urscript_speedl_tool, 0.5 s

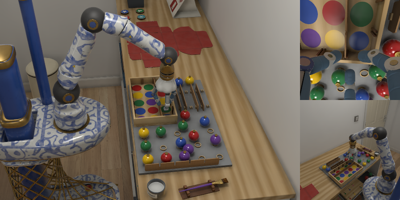R 62 1084 1315, -4 100 0, 94 4 -35, 31, tips 0 -24 147, 20 12 147, -20 12 147. Base. Camera 1191, 0 63 78, 100 0 0

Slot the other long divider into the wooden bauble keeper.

speedl(in_tool([-0.195, 0.128, -0.003, -0.02, 0.02, 0.86]), a=5)
rq_move(200)
set_thumb([0.000, 0.000, 0.000])
set_index([0.000, 0.000, 0.000])
set_middle([0.000, 0.000, 0.000])
set_base([0.000, 0.000, 0.000])
